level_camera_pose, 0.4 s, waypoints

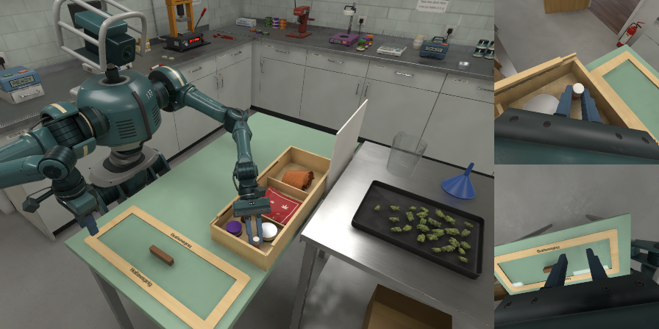R -417 592 528, 0 100 0, -82 0 58, 36. L 28 703 576, 13 66 -74, -98 -1 -18, 18. Base. Camera 763, 0 59 81, 100 0 0
R396648382500600500418500558036 L507676394513566426402499482018 B500500500

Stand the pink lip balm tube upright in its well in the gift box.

R396648382500600501418500558036 L507676394513566426402499482010
